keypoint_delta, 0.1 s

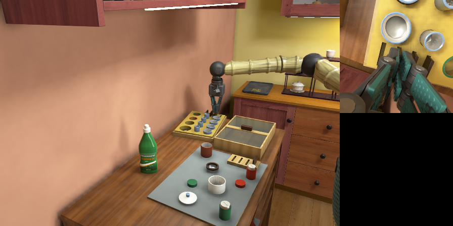R 253 581 1462, 1 100 0, -92 1 40, 5. Camera 1408, -1 38 92, 100 2 0

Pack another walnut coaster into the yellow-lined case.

R500516501496501502505500498
